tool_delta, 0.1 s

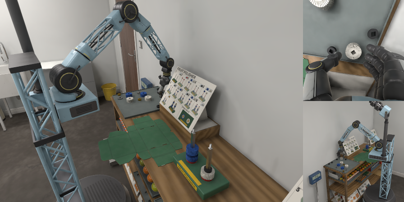R 93 665 1374, 0 100 0, 86 1 51, 69, tips 0 -47 176, 30 45 178, 0 46 178, -30 45 178. Base. Camera 740, -2 45 89, 100 5 0

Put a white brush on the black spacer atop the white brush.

R499498512500500500501t500500500i500500500m500500500r500500500 B500500500
